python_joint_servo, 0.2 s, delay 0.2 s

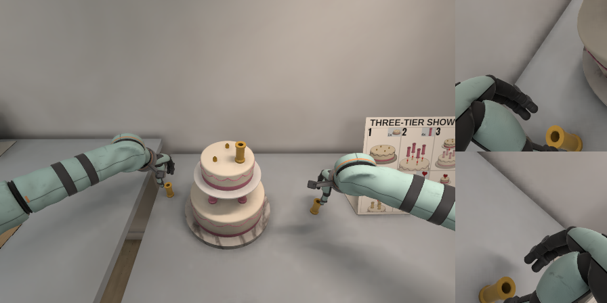R joints 68 66 -60 99 67 -80 94, 614 -278 83, 0 1 -100, 97 -25 0, 44, tips 13 11 105, 18 68 105, 3 67 105. L joints 76 53 -63 78 76 -61 49, 680 197 84, 0 0 -100, -97 25 0, 44, tips 13 -11 105, 17 -67 106, 4 -68 105. Torso joints 162. Base. Head 0 25. Camera 212 0 566, 78 0 -63, 0 -100 0
right.servo_j([1.188, 1.147, -1.053, 1.734, 1.176, -1.396, 1.645])
right.gripper.move(0.044)
right.move_thumb(0.013, 0.011, 0.105)
right.move_index(0.018, 0.068, 0.105)
right.move_middle(0.003, 0.067, 0.105)
left.servo_j([1.331, 0.918, -1.099, 1.363, 1.333, -1.058, 0.864])
left.gripper.move(0.044)
left.move_thumb(0.013, -0.011, 0.105)
left.move_index(0.017, -0.067, 0.106)
left.move_middle(0.004, -0.068, 0.105)
torso.move(0.162)
base.move(0.000, 0.000, 0.000)
head.move(0.002, 0.437)

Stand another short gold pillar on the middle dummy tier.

right.servo_j([1.178, 1.137, -1.056, 1.727, 1.157, -1.387, 1.647])
right.gripper.move(0.035)
right.move_thumb(0.013, 0.016, 0.105)
right.move_index(0.018, 0.063, 0.105)
right.move_middle(0.003, 0.062, 0.105)
